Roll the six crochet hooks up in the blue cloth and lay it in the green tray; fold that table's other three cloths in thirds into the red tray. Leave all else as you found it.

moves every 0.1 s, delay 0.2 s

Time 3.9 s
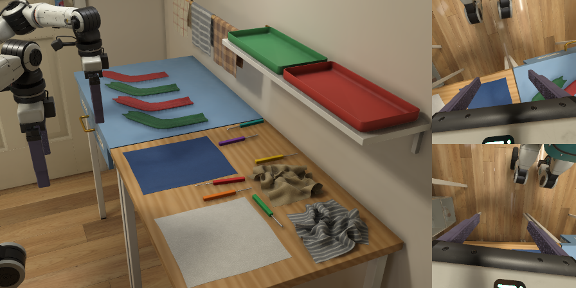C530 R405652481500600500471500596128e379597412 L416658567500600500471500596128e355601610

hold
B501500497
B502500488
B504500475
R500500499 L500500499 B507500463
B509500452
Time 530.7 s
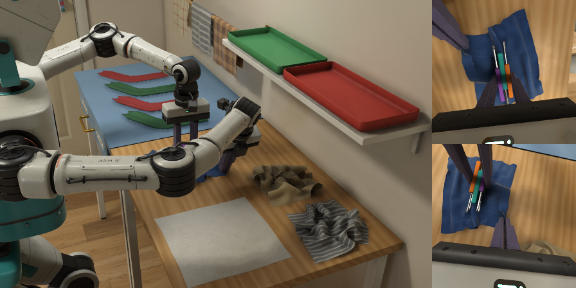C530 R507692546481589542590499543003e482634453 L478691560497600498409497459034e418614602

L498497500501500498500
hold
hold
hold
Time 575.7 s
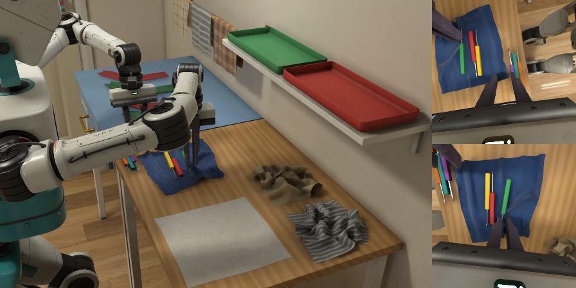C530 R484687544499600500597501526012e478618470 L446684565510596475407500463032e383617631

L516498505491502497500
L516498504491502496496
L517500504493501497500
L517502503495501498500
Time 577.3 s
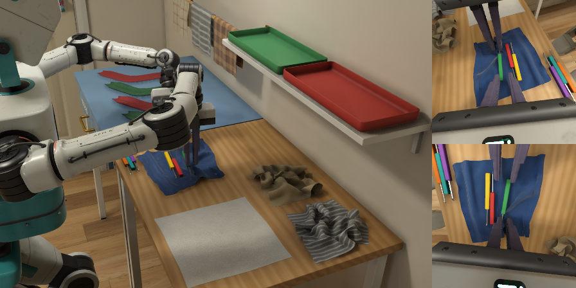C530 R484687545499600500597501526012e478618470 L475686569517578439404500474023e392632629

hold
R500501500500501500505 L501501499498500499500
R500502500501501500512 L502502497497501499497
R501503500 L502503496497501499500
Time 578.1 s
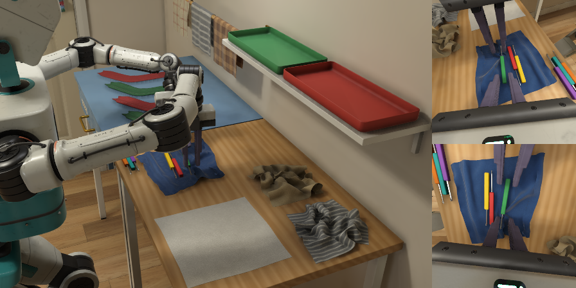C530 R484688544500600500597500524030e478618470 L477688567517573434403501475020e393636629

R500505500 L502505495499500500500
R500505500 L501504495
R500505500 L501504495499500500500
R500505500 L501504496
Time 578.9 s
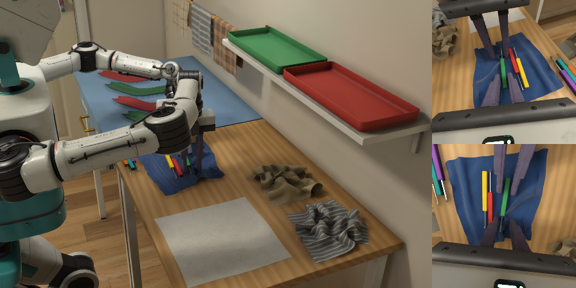C530 R484692544500600500597500524030e478620470 L478692563517570431403500476020e394639628

hold
L500500500500500500495
hold
hold
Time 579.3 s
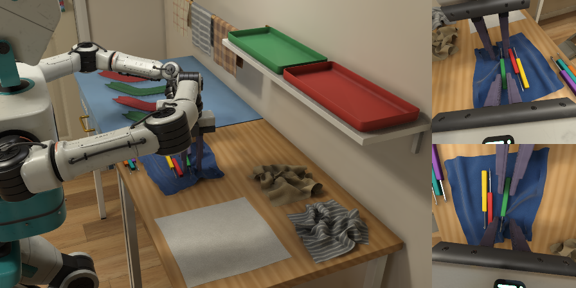C530 R484693544500600500597500524030e478620470 L478692563517570431403500476014e394639628

hold
hold
hold
L500500500500500500495
L500500500500500500495
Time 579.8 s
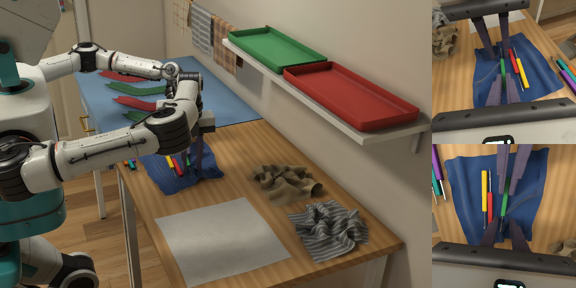C530 R484693544500600500597500524030e478620470 L478691563517570431403500476010e394639628

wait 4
R500502500
R500505500
R500507500
R500507500
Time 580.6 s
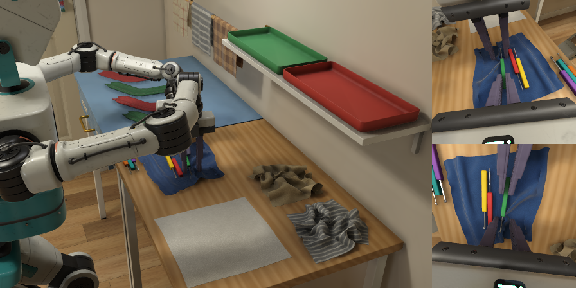C530 R484694544500600500597500524030e478621470 L478691563517570431403500476010e394639628

R500508500
R500510500
R500511500
R500512500
hold
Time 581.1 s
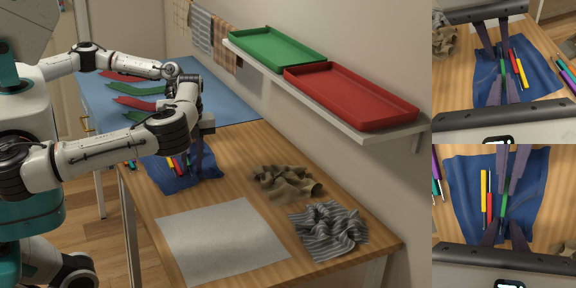C530 R484694544500600500597500524030e478621470 L478691563517570431403500476010e394639628

R500513500
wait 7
L501501502
L500500503
L500500504
L500499504
L500499505
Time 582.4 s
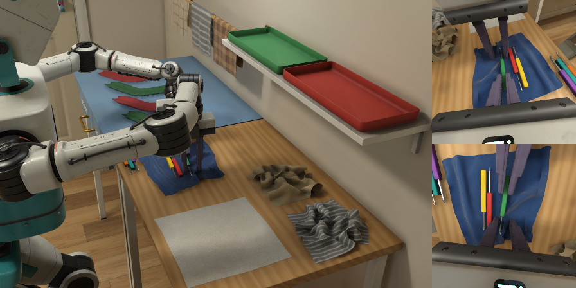C530 R484694544500600500597500524030e478621470 L478691564517570431403500476010e394639628

L500499506
L500499506
L500499506
L500499506
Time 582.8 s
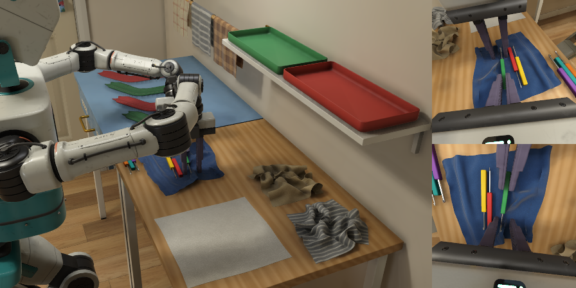C530 R484694545500600500597500524030e478621470 L477690566517571431403501476010e393638629

L499498507
L499498507
L500498507
L500499507
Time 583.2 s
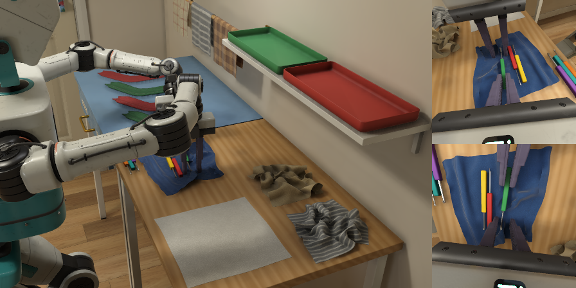C530 R484694545500600500597500524030e478621470 L477690568517571431403501476010e392638629

L500498506
L500498506
L500498506
L500498505
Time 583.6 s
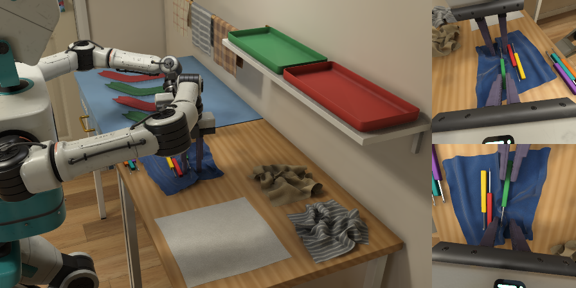C530 R484694545500600500597500524030e478621470 L476689571517571432403500476010e391638629

L501498504
L500501504
L500501503
L500501502
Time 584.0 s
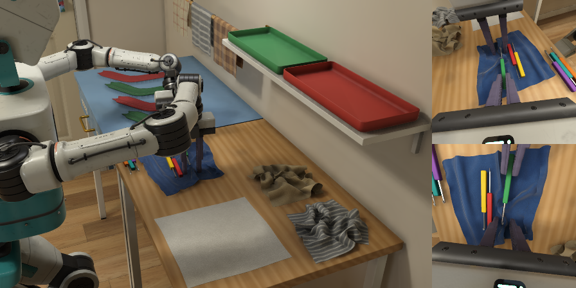C530 R484694545500600500597500524030e478621470 L476688572517570431403500476010e390638630

hold
L501501501
hold
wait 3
L502502500
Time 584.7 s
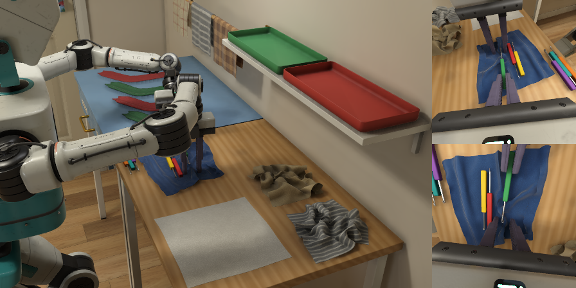C530 R484694545500600500597500524030e478621470 L476688573517570431403500476010e390638630

hold
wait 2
L500499503500499500500
L499497505500497500500
L498494506500497500500
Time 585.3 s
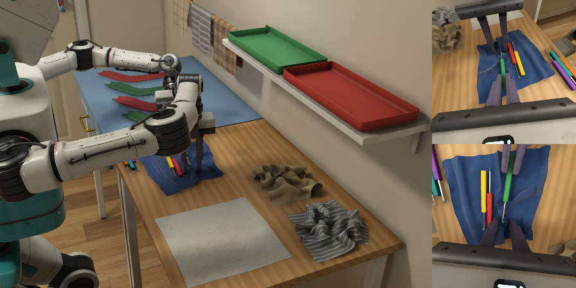C530 R484694545500600500597500524030e478621470 L476688573518571431403500476010e390638630

L497494507500498500500
L497493508500498501500
L496493509500497501500
L496493508500497500500
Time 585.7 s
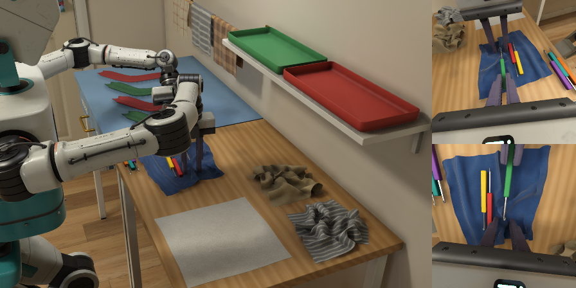C530 R484694545500600500597500524030e478621470 L474685576520571432404501472010e386636632

L497493508500498500500
L498494507500498501500
L499496505500497501500
hold
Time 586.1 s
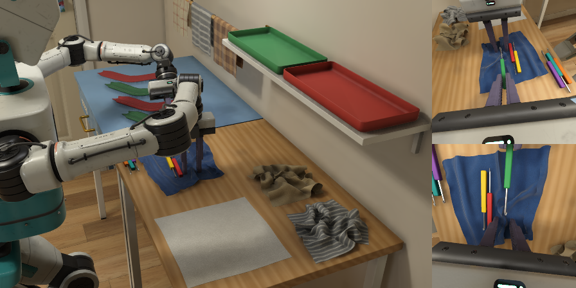C530 R484694545500600500597500524030e478621470 L473681580523571433405500468010e383635633

hold
hold
R501511499500500500505
R501509499500499500500
R501508499500499500511
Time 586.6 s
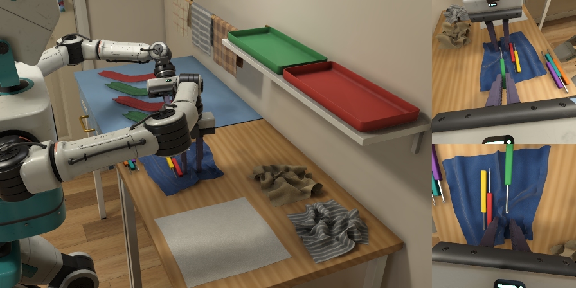C530 R484694545500600500597500524030e478621470 L472681580524571434406500466010e382634634

R502507499500498500500
R501507499500498500505
R501506499500498500500
R501506499500498500506
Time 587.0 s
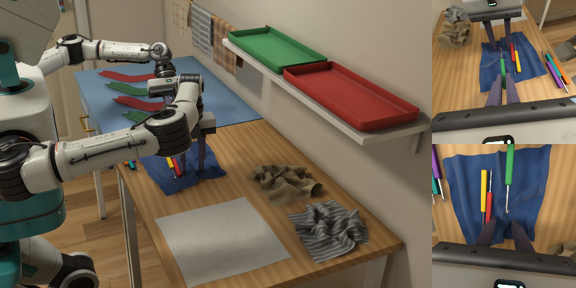C530 R485694545500600500596500527045e478622470 L473681580524571434406500466010e382634634

hold
R502506499500498500505
hold
R501506499500498500506
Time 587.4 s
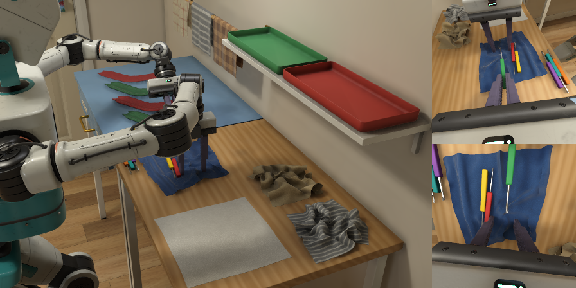C530 R485694545500600501596500529056e479622470 L473681580524571434406500466010e382634634

R502506499500498500500
R501506499500498500505
R502506499500498500500
R501507499499498500506
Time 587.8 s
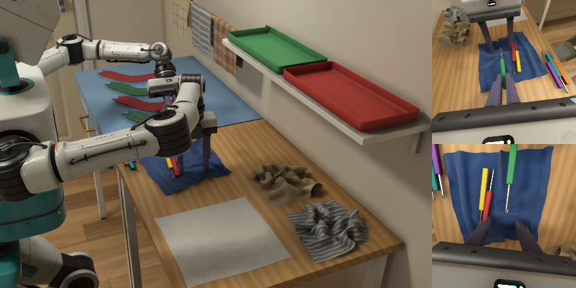C530 R486694545500600501595500531067e479622470 L473681580524571434406500466010e382634634

R501507499500498499500
R501506499500497500506
hold
R501507499500498499505
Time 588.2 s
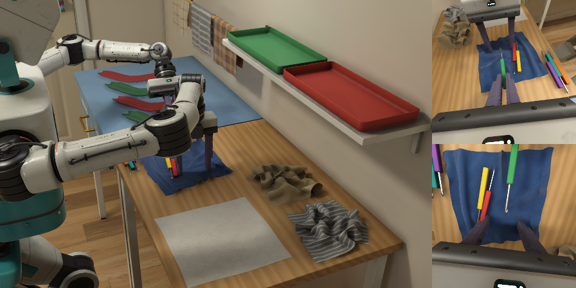C530 R486694545500600501594500534079e479622470 L473681580524571434406500466010e382634634

R501507499500498500500
R501507499
R501507499500499499500
hold
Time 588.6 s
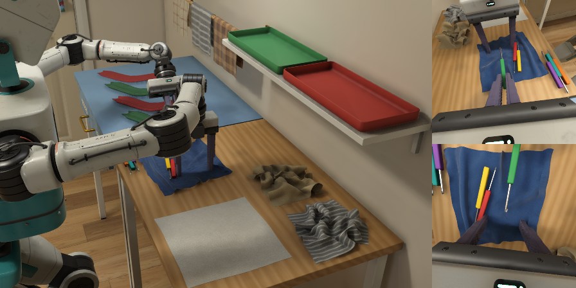C530 R486694545500600501593500536084e479622470 L472681580524571434406500466010e382634634

hold
R501503499
R501499499
R500493499
R500487500
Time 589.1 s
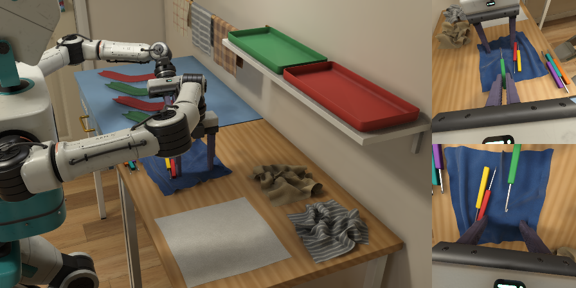C530 R486694545500600500593500537084e479622470 L473681580524571434406500466010e382635634

R500486501 L500501497500502500500
R500488500500500500495 L500503493500505500500
R501491496502501501500 L501505489499506500500
R502493493504503502490 L501505487499505500500
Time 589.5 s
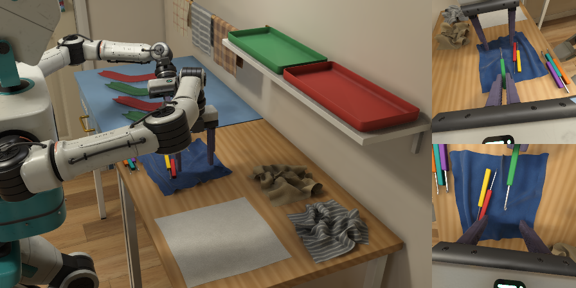C530 R486689545500600501593499537084e478619469 L473682579521571433405500469010e384635633

R503494490505504502500 L501506485500505500500
R504494488505503501487 L501506485500505499500e512500495
R504494486505503501500 L501506485500505500500
R504494486505504502495 L501507485500506500500
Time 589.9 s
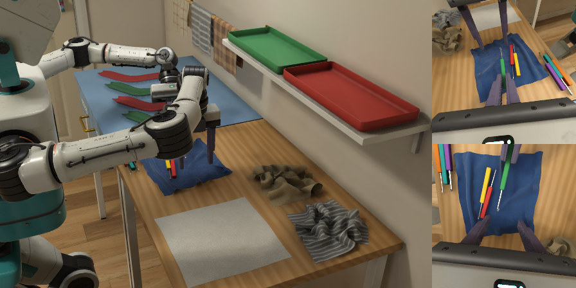C530 R488686540498600507595499533070e480619461 L473684572516570431403500477010e388636631

R504496486505504502500 L501507487500506500500
R504496487505503502495 L500506490500505500500
R503496489505503502500 L500506493500503500500
R503497492504503502500 L500507495500502500500
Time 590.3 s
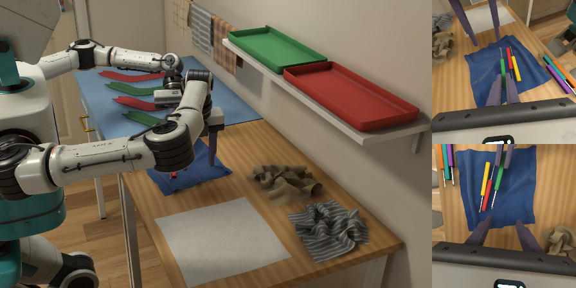C530 R490683534497599516596499527059e481619449 L474687567510570430401500486010e393637628

R502499496 L500508497
R500500499 L499508498500501499500
R499500500500500500500 L499506498500502499500
R500500500 L500504498500502500508
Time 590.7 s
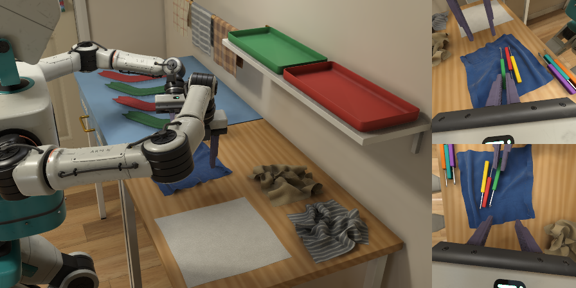C530 R490682532495598519597500525060e481620445 L473690565509570429401500488010e394639628

L500503498
L500501500500500500510
L500500500500500500506
hold
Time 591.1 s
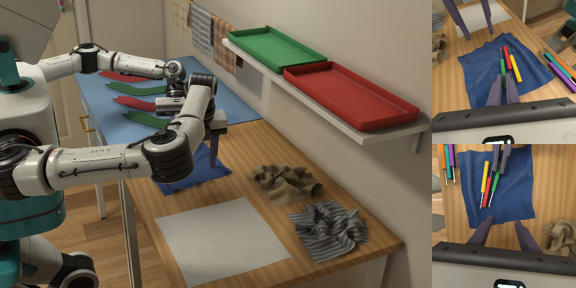C530 R490682532495598520597500524060e481620445 L473691564507570429400500490013e395639627

L500500500
L500499501
L500497502
L500494504
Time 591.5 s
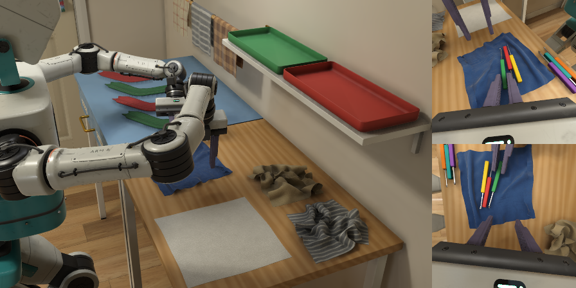C530 R490682532495598520597500524060e481620445 L473691565507570429400500490016e395639627

L499491505
L499490506
L499491505
L500493505
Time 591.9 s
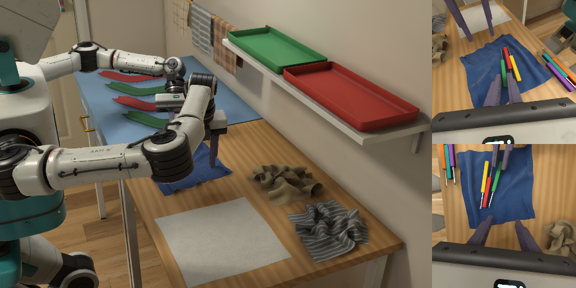C530 R490682532495598520597500524060e481620445 L473688567507570429400500490016e394638628

L500496503
hold
hold
L500500500
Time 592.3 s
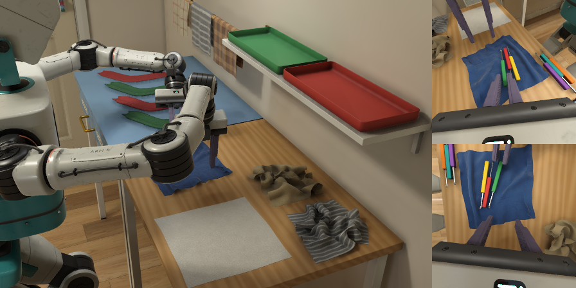C530 R490682532495598520597500524060e481620445 L473686568507570429400500490016e394637628

hold
L499499500
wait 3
L502500502504498501500
L504501504508495502497
L505501505510495503500
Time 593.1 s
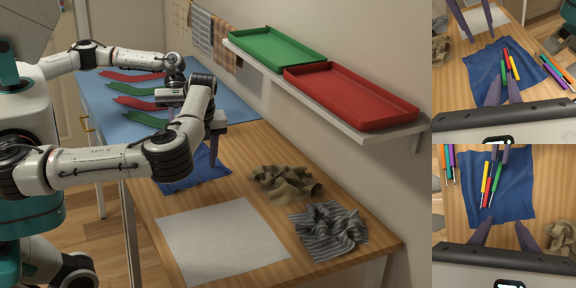C530 R490682532495598520597500524060e481620445 L473686568507571430401500490016e394636628

L506502507510495503500
L507502508510495502500
L508502509510495502495
L509502510510495502500e509484493
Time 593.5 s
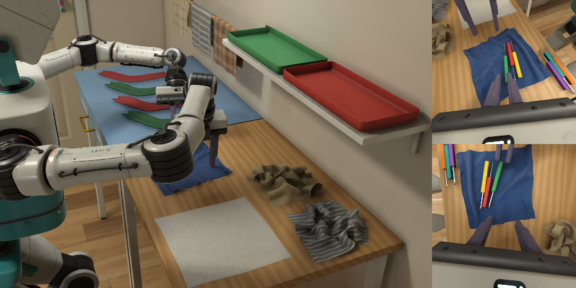C530 R490682532495598520597500524060e481620445 L475686571509581442402498482013e396631627

L509503510510495503500e509485492
L509502510510495503500
L509501509510495502500
L509502510510495502500
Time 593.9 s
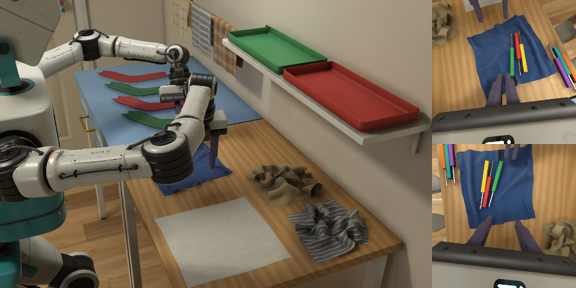C530 R490682532495598520597500524060e481621445 L479687575509589455403497474009e401625623

L509502509510495502503
L508503508510495502503
L506502508510495502503
L505501507509495503503
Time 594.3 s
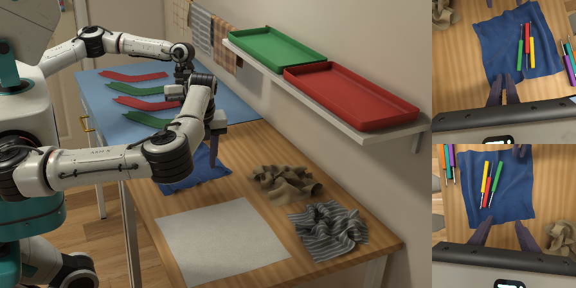C530 R490682532495598520597500524060e481621445 L483688579509595470406498466009e405621619

L505501504509496502503
L503500502506498501495
L500500501
hold
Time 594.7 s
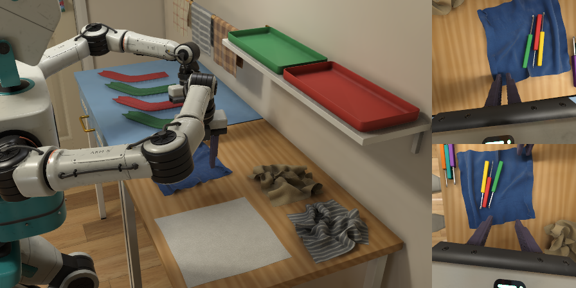C530 R490682532495598520597500524060e481621445 L485688582507598484408500460012e409619615

hold
hold
hold
R496500505498501500500 L500501500498500499500
R491501510496502499500 L500501500496499498500
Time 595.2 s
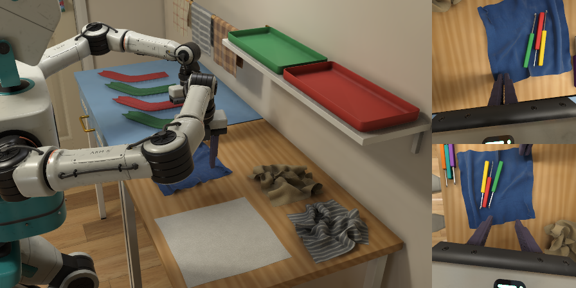C530 R490682532495598520597500524060e481621445 L485688582507598484408500460004e409619615

R487502514495502499500 L499501500495500498500
R486502515495502499500 L499501500495500498500
R484502517495502499500 L500502500495500498500
R483502518495502499497 L500502501495500498500
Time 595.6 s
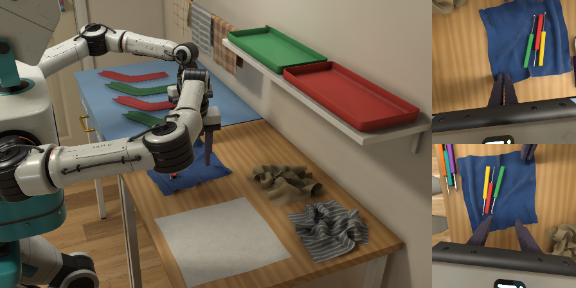C530 R485683538497599513598500521060e480619454 L485689582510597478409500460004e406620618

R484502517496501499497 L499502500494500498500
R485502516496501499500 L499502500494500498500
R486504515497501499500 L500501500495500497500
R487506514497501500500 L500501500496500498500
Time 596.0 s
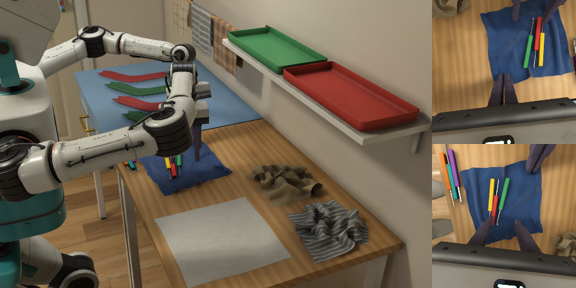C530 R478684545499600506598500519057e478617466 L485690582513594470409500460004e403623621

R488507512498500500500 L500501500497500499500
R489508512498500500500 L500500501
R491508510498500499500
R493508508498500499500
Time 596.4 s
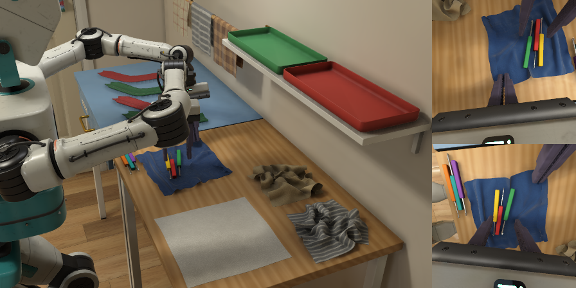C530 R472687551499600502598500518057e476618475 L485690582515593465409500460004e401625623

R496507504
R498507501
R500507500
R500507500
